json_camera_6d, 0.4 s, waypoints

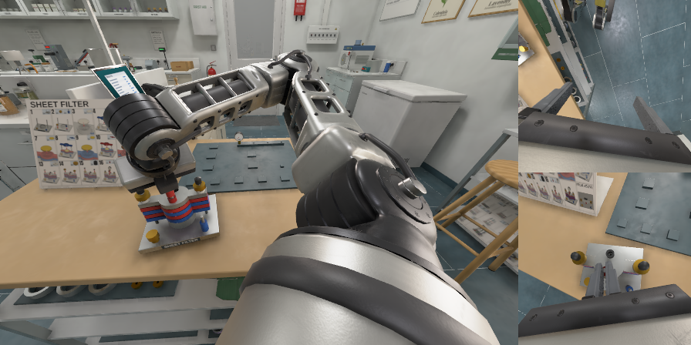R -208 25 387, -34 38 86, 81 -34 47, 6. L -429 96 -69, 0 81 59, -47 52 -71, 110. Base. Head -62 36. Camera 1208, 0 -81 -59
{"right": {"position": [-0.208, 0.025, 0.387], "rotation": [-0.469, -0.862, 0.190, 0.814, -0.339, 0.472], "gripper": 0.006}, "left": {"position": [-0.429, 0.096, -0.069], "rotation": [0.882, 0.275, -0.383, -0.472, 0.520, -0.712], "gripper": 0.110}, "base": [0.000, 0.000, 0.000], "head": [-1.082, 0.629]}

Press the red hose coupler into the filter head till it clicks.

{"right": {"position": [-0.209, 0.042, 0.400], "rotation": [-0.469, -0.863, 0.189, 0.816, -0.341, 0.467], "gripper": 0.000}, "left": {"position": [-0.429, 0.095, -0.069], "rotation": [0.876, 0.284, -0.391, -0.483, 0.517, -0.707], "gripper": 0.110}, "base": [0.000, 0.000, 0.000], "head": [-1.082, 0.629]}
